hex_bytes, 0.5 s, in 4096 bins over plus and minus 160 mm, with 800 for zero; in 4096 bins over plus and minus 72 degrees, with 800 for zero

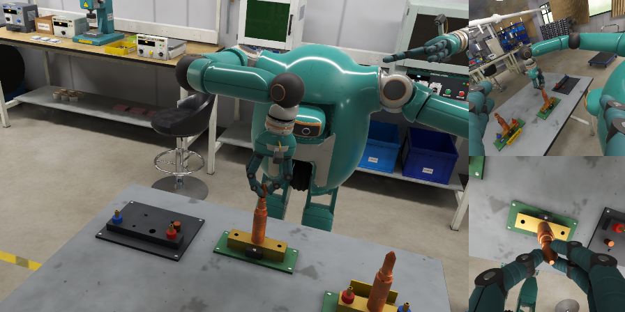R 103 487 769, -9 100 -1, -100 -9 -3, 7, tips 0 -11 144, 12 12 146, -12 13 146. L 471 231 1038, -89 19 -41, -33 34 88, 126, tips 0 75 145, 12 -74 147, -12 -74 147. Base. Camera 681, 3 47 88, 100 -6 0

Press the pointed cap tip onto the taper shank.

8057F387D7FA804800FFF800800800800800800800800800800800800800800800000800800800800800800800800800800800800
